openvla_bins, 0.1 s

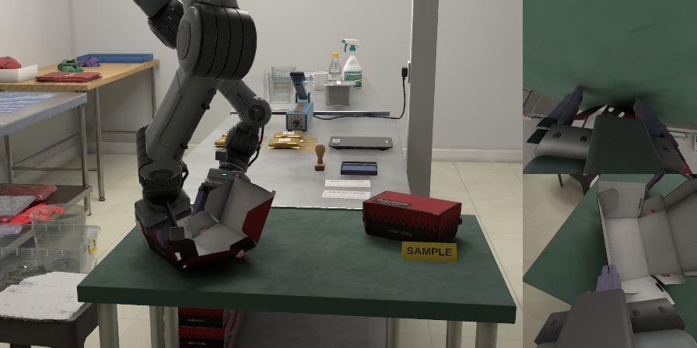R -190 127 1485, -6 64 77, 84 -39 39, 1. L -110 108 1758, -30 90 -32, 86 11 -49, 94. Base. Camera 551, -1 -97 -24

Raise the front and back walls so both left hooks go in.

131 127 129 122 125 139 7 128 128 128 128 128 128 255 128 128 128
